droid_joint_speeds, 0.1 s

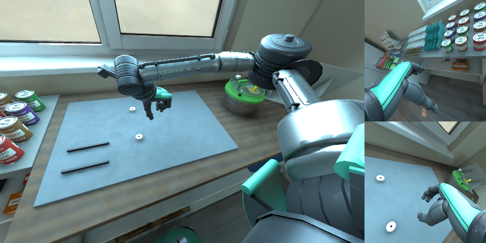R joints 115 45 -106 116 65 -106 127, 504 -209 121, 2 -4 -100, 50 -87 5, 38, tips 15 20 125, 24 73 126, 6 73 125, -10 40 66, -21 39 59. L joints 12 53 37 135 49 -115 37, 389 428 212, 0 0 -100, -86 -51 0, 96, tips 15 12 123, 21 -106 124, 4 -106 125, -13 -107 122, -28 -104 102. Torso joints 183. Base. Head -35 35. Camera 160 -50 451, 55 -47 -70, -56 -82 11

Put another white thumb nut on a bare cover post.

[-0.11, -0.54, -0.11, -0.21, 0.12, 0.06, 0.39, 0.61, 0.000, 0.000, 0.000, 0.000, 0.000, 0.000, 0.000, 0.000, 0.000, 0.000, 0.000, 0.000, 0.000, 0.000, 0.000, -0.01, 0.00, -0.02, 0.01, -0.01, 0.01, 0.01, 0.00, 0.000, 0.000, 0.000, 0.000, 0.000, 0.000, 0.000, 0.000, 0.000, 0.000, 0.000, 0.000, 0.000, 0.000, 0.000, 0.004, 0.000, 0.000, 0.00, 0.00, 0.00]
